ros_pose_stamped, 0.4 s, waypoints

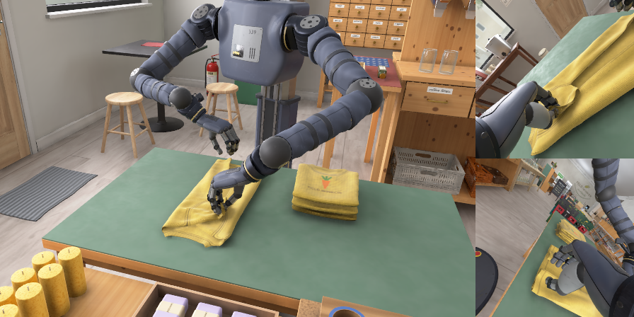R 317 84 59, -10 25 -96, -36 90 26, 29, tips 15 25 124, 21 69 125, 4 69 125, -13 70 122, -28 71 109. L 559 284 36, 6 -9 -99, -27 96 -10, 0, tips 13 -49 120, 20 -57 125, 3 -57 124, -13 -52 122, -28 -54 110. Base. Camera 1229 832 583, -72 -55 -43, -62 78 3
right_pose: {position: {x: 0.3165, y: 0.0844, z: 0.0587}, orientation: {x: 0.186, y: -0.973, z: -0.131, w: 0.025}}
right_gripper: {position: 0.0293}
right_thumb: {thumb_x: 0.0145, thumb_y: 0.0250, thumb_z: 0.1242}
right_index: {index_x: 0.0209, index_y: 0.0691, index_z: 0.1251}
right_middle: {middle_x: 0.0042, middle_y: 0.0693, middle_z: 0.1251}
right_ring: {ring_x: -0.0128, ring_y: 0.0697, ring_z: 0.1219}
right_little: {little_x: -0.0277, little_y: 0.0713, little_z: 0.1092}
left_pose: {position: {x: 0.5588, y: 0.2839, z: 0.0362}, orientation: {x: -0.139, y: 0.989, z: -0.048, w: 0.026}}
left_gripper: {position: 0.0000}
left_thumb: {thumb_x: 0.0129, thumb_y: -0.0486, thumb_z: 0.1201}
left_index: {index_x: 0.0204, index_y: -0.0568, index_z: 0.1252}
left_middle: {middle_x: 0.0032, middle_y: -0.0565, middle_z: 0.1245}
left_ring: {ring_x: -0.0125, ring_y: -0.0524, ring_z: 0.1218}
left_little: {little_x: -0.0279, little_y: -0.0538, little_z: 0.1096}
base: {forward: 0.0000, left: 0.0000, turn_left: 0.000}

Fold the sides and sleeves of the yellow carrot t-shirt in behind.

right_pose: {position: {x: 0.3167, y: 0.0842, z: 0.0587}, orientation: {x: 0.186, y: -0.973, z: -0.131, w: 0.025}}
right_thumb: {thumb_x: 0.0148, thumb_y: 0.0254, thumb_z: 0.1243}
right_index: {index_x: 0.0209, index_y: 0.0692, index_z: 0.1251}
right_middle: {middle_x: 0.0042, middle_y: 0.0694, middle_z: 0.1250}
right_ring: {ring_x: -0.0127, ring_y: 0.0697, ring_z: 0.1219}
right_little: {little_x: -0.0276, little_y: 0.0707, little_z: 0.1093}
left_pose: {position: {x: 0.5607, y: 0.2897, z: 0.0360}, orientation: {x: -0.204, y: 0.974, z: -0.095, w: 0.039}}
left_thumb: {thumb_x: 0.0195, thumb_y: -0.0709, thumb_z: 0.1072}
left_index: {index_x: 0.0196, index_y: -0.0377, index_z: 0.1169}
left_middle: {middle_x: 0.0043, middle_y: -0.0482, middle_z: 0.1208}
left_ring: {ring_x: -0.0125, ring_y: -0.0514, ring_z: 0.1218}
left_little: {little_x: -0.0278, little_y: -0.0542, little_z: 0.1096}
